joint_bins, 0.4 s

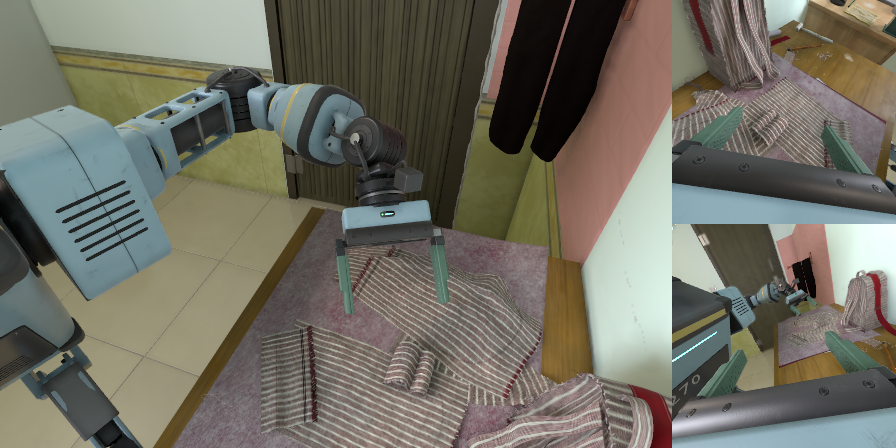R joints 83 25 -28 102 -56 77 -42, 468 -39 231, -34 94 -7, 94 33 -11, 110. L joints -46 64 84 120 -57 53 -48, 402 467 121, 60 -50 -62, -65 -76 -2, 110. Torso joints 270. Camera 581 179 533, -53 54 -65, 73 68 -3

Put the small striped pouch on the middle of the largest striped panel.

129 128 128 128 128 128 129 255 124 148 117 110 125 134 118 255 126
